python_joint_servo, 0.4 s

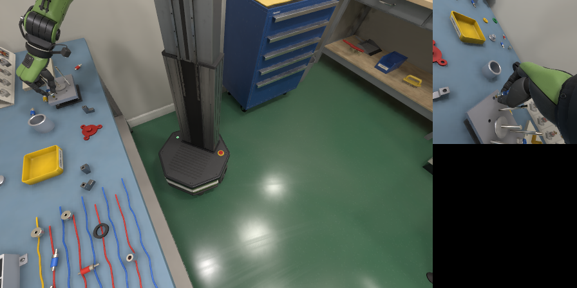R joints -35 46 116 -51 45, 317 -399 941, -2 -23 -97, 98 -20 2, 1, tips 18 35 125, 18 58 126, 7 45 63, -10 43 56. Torso joints 899. Base. Camera 581 390 1417, -52 -19 -83, -38 92 2
arm.servo_j([-0.617, 0.811, 2.016, -0.882, 0.782])
arm.gripper.move(0.001)
arm.move_thumb(0.018, 0.035, 0.125)
arm.move_index(0.018, 0.058, 0.126)
arm.move_middle(0.007, 0.045, 0.063)
arm.move_ring(-0.010, 0.043, 0.056)
torso.move(0.899)
base.move(0.000, 0.000, 0.000)

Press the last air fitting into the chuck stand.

arm.servo_j([-0.614, 0.799, 2.006, -0.867, 0.764])
arm.gripper.move(0.000)
arm.move_thumb(0.020, 0.054, 0.118)
arm.move_index(0.019, 0.040, 0.119)
